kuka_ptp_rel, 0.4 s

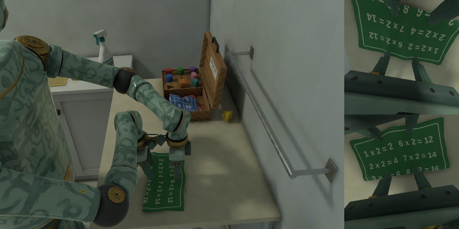R joints 62 -2 -87 89 81 -115 131, 390 83 62, 25 -1 -97, -7 -100 -1, 53. L joints 64 18 -75 82 97 -109 -90, 481 75 61, -1 -1 -100, 8 100 -1, 53. Torso joints 400. Base. Camera 447 -601 805, 3 80 -60, 100 -6 -4

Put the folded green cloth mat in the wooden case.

R: PTP_REL {A1 -2.57, A2 -0.08, A3 -1.31, A4 -2.70, A5 -4.70, A6 4.34, A7 -3.91}
L: PTP_REL {A1 -3.05, A2 0.04, A3 -0.16, A4 -2.13, A5 -4.32, A6 3.83, A7 -2.43}
